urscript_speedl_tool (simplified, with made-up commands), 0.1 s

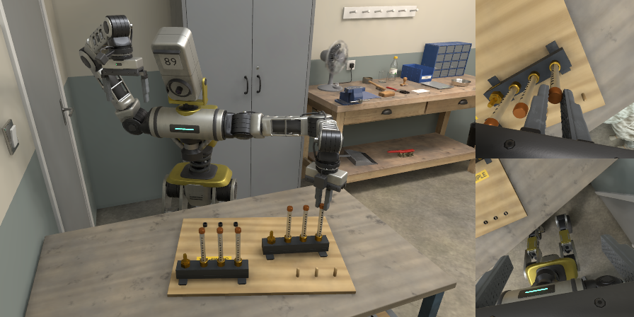R -347 297 1062, 0 100 0, -99 0 15, 110. L 254 585 891, 0 100 -1, 78 0 -62, 16. Base. Camera 770, 0 43 90, 100 1 0

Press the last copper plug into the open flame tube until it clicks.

right: speedl(in_tool([0.000, 0.000, 0.000, 0.00, 0.00, 0.00]), a=5)
right: rq_move(0)
left: speedl(in_tool([0.001, 0.001, 0.021, 0.00, 0.00, 0.00]), a=5)
left: rq_move(255)
set_base([0.000, 0.000, 0.00])
